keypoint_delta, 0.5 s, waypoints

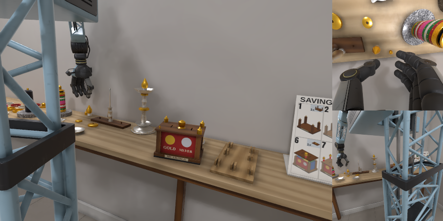R -485 219 1251, 1 99 14, -84 -6 54, 40, tips 0 -33 176, 30 31 178, 0 31 178, -30 31 178. Base. Camera 363, 1 23 97, 100 -6 0

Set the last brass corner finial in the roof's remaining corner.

R488572531496500517482500486t500500500i500499500m500500500r500500500 B500500500
